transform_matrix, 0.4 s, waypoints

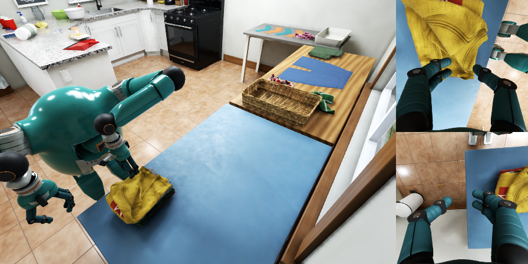R 382 -227 979, 0 -1 -100, -2 100 -1, 37, tips 0 -28 145, 12 27 146, -12 27 146. L 372 26 938, 8 1 -100, -99 -10 -8, 39, tips 0 29 145, 12 -27 147, -12 -28 146. Base. Camera 924 -130 1574, -52 54 -66, 74 68 -3
right matrix: -1.000 -0.019 -0.001 0.382 -0.019 1.000 -0.005 -0.227 0.001 -0.005 -1.000 0.979; gripper: 0.037; thumb: 0.000 -0.028 0.145; index: 0.012 0.027 0.146; middle: -0.012 0.027 0.146
left matrix: 0.096 -0.992 0.084 0.372 -0.995 -0.096 0.009 0.026 -0.001 -0.084 -0.996 0.938; gripper: 0.039; thumb: 0.000 0.029 0.145; index: 0.012 -0.027 0.147; middle: -0.012 -0.028 0.146
base: 0.000 0.000 0.000

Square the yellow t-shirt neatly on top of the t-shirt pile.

right index: 0.012 0.026 0.146
left matrix: 0.146 -0.984 0.102 0.353 -0.989 -0.145 0.014 -0.029 0.001 -0.103 -0.995 0.937; index: 0.012 -0.028 0.147; middle: -0.012 -0.027 0.146
